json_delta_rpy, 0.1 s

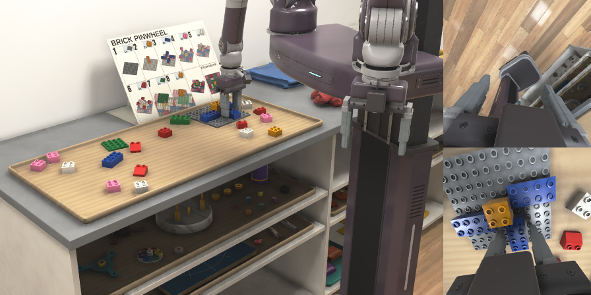R 65 -548 34, 0 0 -100, -93 -36 0, 44. L 187 336 281, 1 1 -100, 71 -71 0, 94. Base. Camera 888 1183 742, -38 -83 -40, -91 42 -1

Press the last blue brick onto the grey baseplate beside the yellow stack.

{"right": {"position": {"x": 3.7, "y": 1.1, "z": 11.3}}}
